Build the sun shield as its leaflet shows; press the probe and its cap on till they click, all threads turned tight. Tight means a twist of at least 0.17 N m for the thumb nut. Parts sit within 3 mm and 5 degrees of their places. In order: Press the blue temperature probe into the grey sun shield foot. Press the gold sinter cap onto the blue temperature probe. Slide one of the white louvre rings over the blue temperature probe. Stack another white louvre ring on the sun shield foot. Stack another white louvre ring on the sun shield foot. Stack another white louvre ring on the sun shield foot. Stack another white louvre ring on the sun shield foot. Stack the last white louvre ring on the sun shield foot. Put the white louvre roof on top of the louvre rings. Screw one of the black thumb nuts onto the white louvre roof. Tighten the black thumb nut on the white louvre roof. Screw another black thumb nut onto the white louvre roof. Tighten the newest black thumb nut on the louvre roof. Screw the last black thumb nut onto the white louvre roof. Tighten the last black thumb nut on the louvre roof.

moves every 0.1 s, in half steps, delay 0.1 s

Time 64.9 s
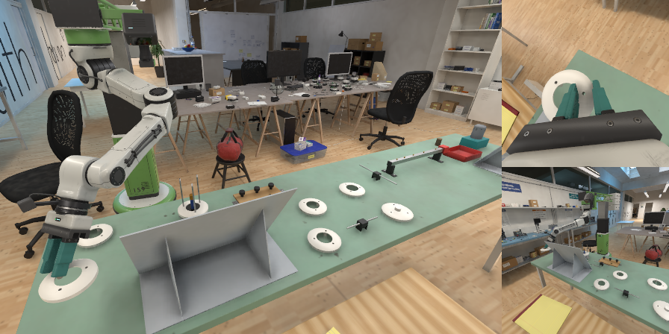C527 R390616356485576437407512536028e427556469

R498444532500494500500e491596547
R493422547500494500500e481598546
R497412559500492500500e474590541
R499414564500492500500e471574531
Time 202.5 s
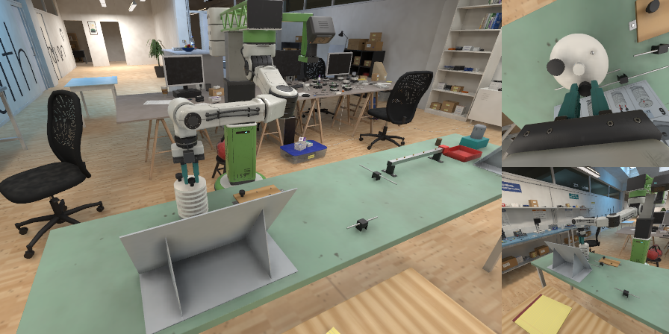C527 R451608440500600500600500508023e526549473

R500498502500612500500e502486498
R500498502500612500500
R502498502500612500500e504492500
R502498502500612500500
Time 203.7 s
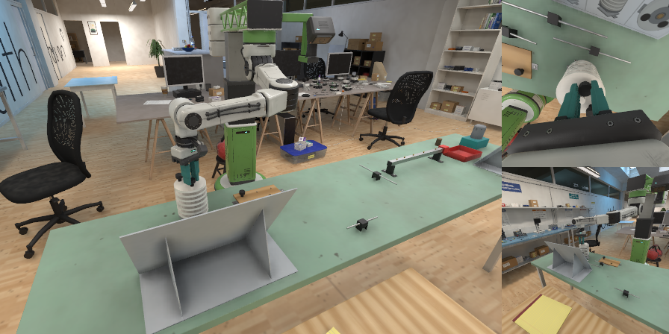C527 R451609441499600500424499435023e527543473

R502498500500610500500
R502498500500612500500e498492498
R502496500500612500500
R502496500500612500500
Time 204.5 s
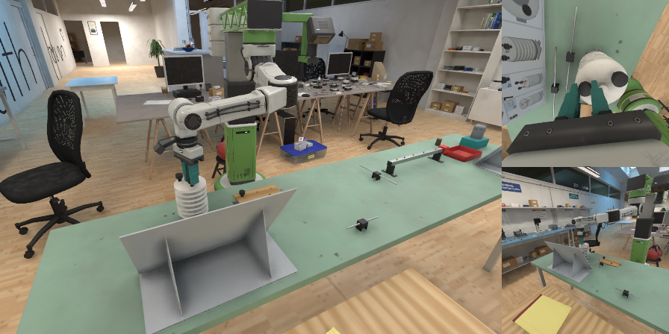C527 R451609441500600501432499573023e527541472

hold
hold
R500500500500500500500
R500502500500494500500
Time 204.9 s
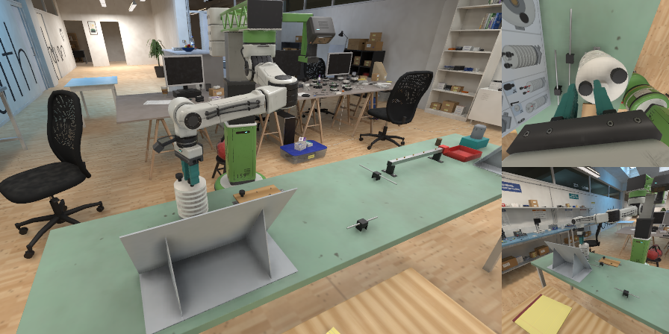C527 R451608441500600501433499574031e527541472

R500500500500456500500
R500500500500414500500e500500500
R500500502500396500500
R500498502500392500500
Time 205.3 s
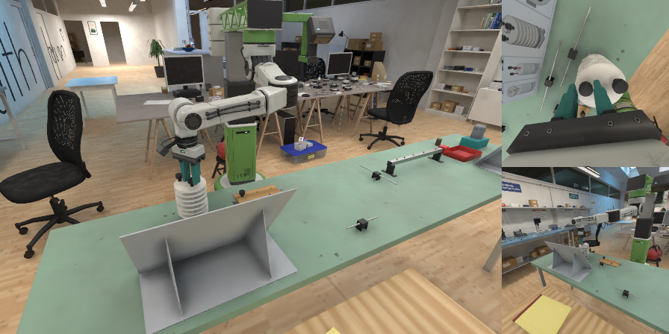C527 R451608441500600501405499531031e527542472

R500500500500392500500e500504500
R500498500500392498500
R500498500500392498500
R500500500500394500500e500504500
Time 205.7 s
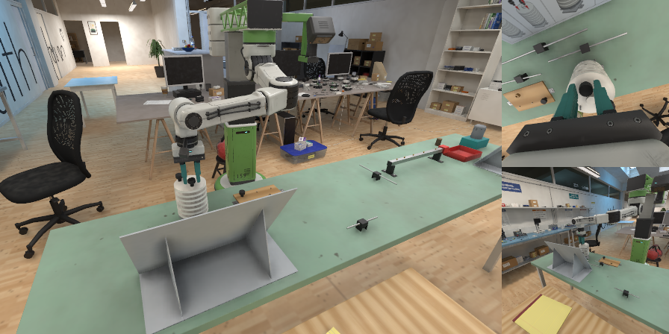C527 R451608441500600500412500452031e527543472

R500500500500394500500
R500498502500392500500
R498500502500392500500e498504500
R498500500500392500500
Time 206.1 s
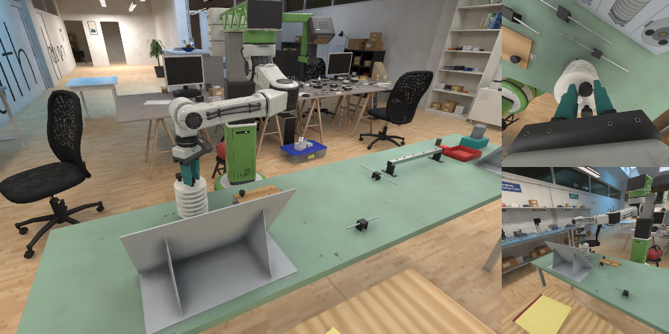C527 R451608441499600500474500403031e527544473

R500498500500392500500
R500500500500392500500e498506500
R500500500500394500500
R500498500500394500500e498506500
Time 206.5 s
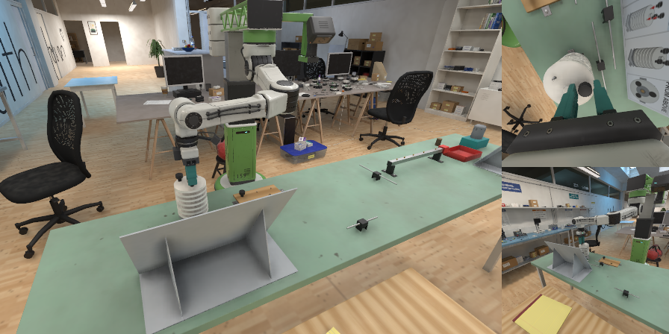C527 R451608441499600499552500414031e527546473

R502498500502392500500
R500500500500400500469e498504500
R498500502500438500500
R500498502500478500500
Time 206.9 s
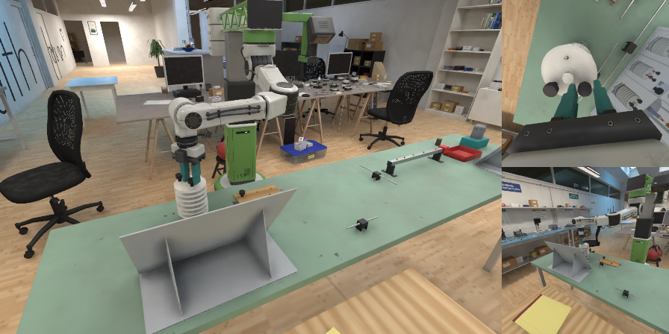C527 R451608440500600499594500465031e527547473

hold
hold
hold
hold
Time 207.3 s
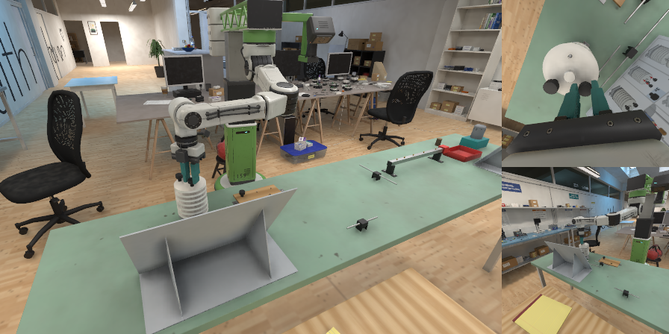C527 R451608441500600500594500466023e527547473

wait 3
R500500500500542500500
R500500500500584500500
R500500500500598500500e500490498
R502500500500600500500
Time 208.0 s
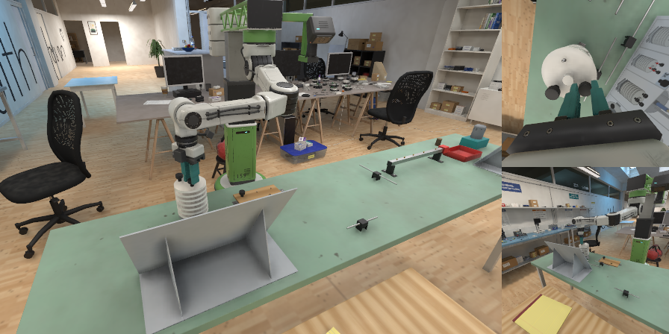C527 R451608441500600500574500432023e527546473

R502500500500602500500
R500500500500600500500e498492498
R500500500500600500500
R500500500500602500500
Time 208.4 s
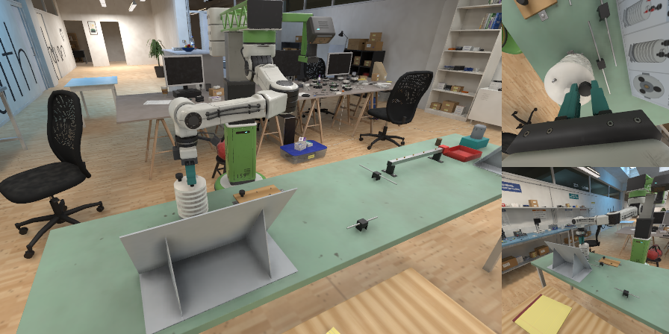C527 R451608441499600500507500400023e527545473

R500500500500600500500e498492498
R500500500500600500500
R500500500500602500500
R500500500500602500500e502492500
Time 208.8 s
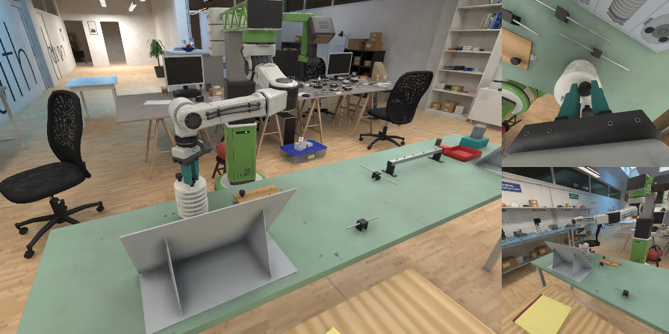C527 R451608441500600500437500423023e527544473

R500500500500600500500
R500500502500602500500
R502500502500602500500e502494500
R502500502500602502500
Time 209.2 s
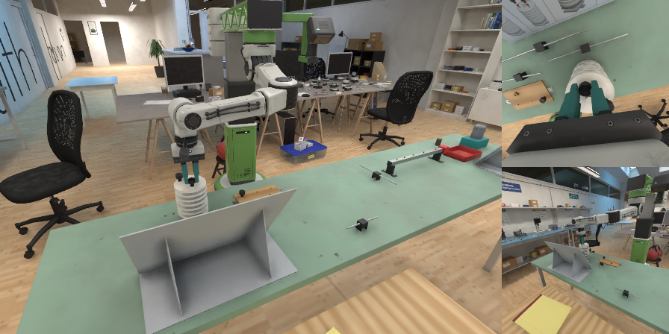C527 R451608441500600501401500487023e527542472

R502500502500602502500
R500498502500596500500e502490500
R500498502500562500500
hold
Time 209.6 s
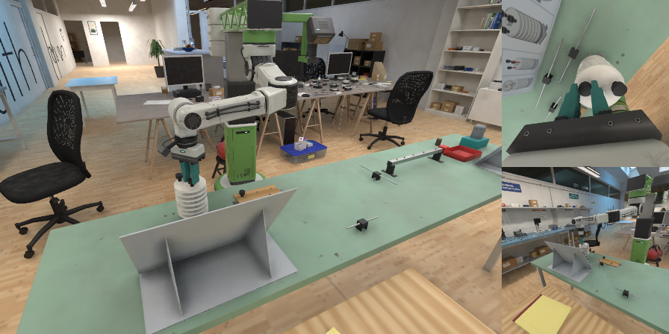C527 R451608441500600501415500553024e527541472

hold
hold
R500500500500502500500
R500500500500502500511
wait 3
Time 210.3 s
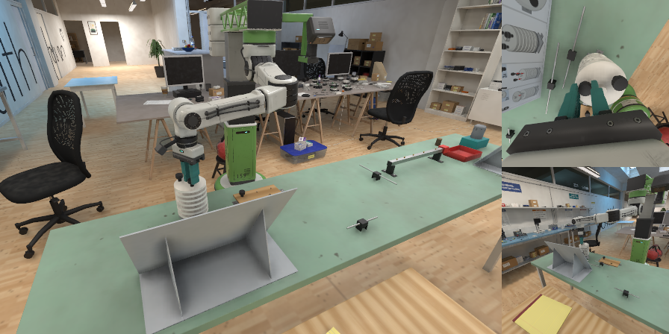C527 R451608441500600501418500557023e527541472

hold
R500498500
hold
hold
R500496500
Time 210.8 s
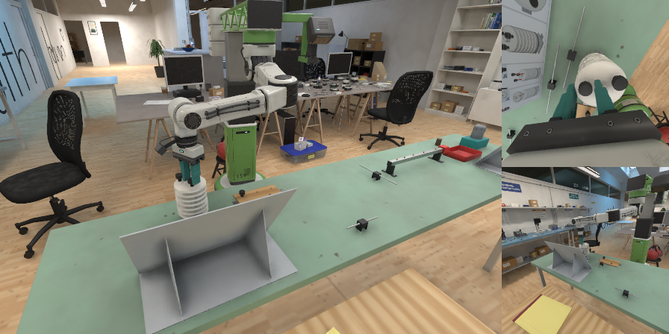C527 R451608441500600501418500557035e527541472

R500480500
R502462504500496500508
R516448516500478500500
R530446533500458500500
